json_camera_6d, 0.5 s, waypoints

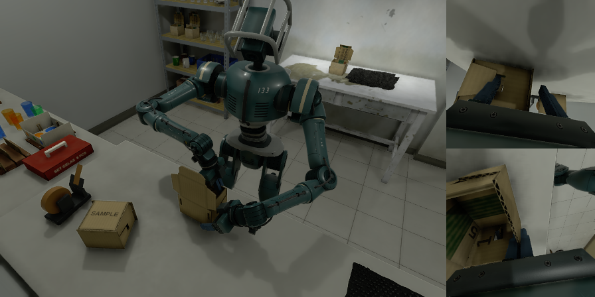R -8 161 945, 31 84 45, 51 -55 67, 3. L -41 245 892, -65 25 72, -54 52 -66, 79. Base. Camera 782, 0 -79 -62
{"right": {"position": [-0.008, 0.161, 0.945], "rotation": [-0.804, -0.019, 0.595, 0.506, -0.549, 0.666], "gripper": 0.003}, "left": {"position": [-0.041, 0.245, 0.892], "rotation": [0.536, 0.820, 0.202, -0.542, 0.517, -0.662], "gripper": 0.079}, "base": [0.000, 0.000, 0.000]}

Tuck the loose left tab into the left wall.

{"right": {"position": [-0.006, 0.165, 0.942], "rotation": [-0.809, 0.001, 0.587, 0.486, -0.559, 0.672], "gripper": 0.000}, "left": {"position": [-0.046, 0.236, 0.907], "rotation": [0.530, 0.824, 0.201, -0.566, 0.520, -0.639], "gripper": 0.085}, "base": [0.000, 0.000, 0.000]}
